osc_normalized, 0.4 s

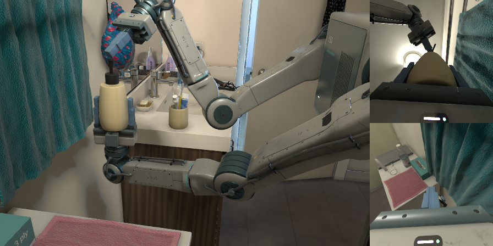R 688 19 450, 43 70 -57, 85 -53 0, 0. L 691 21 316, -1 0 100, 100 9 1, 79. Camera 381 760 597, 14 -91 -40, -99 -16 2

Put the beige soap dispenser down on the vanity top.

[0.002, 0.002, 0.026, 0.001, 0.000, 0.000, 0.16, 0.000, 0.000, 0.000, 0.000, 0.000, 0.000, -0.25]
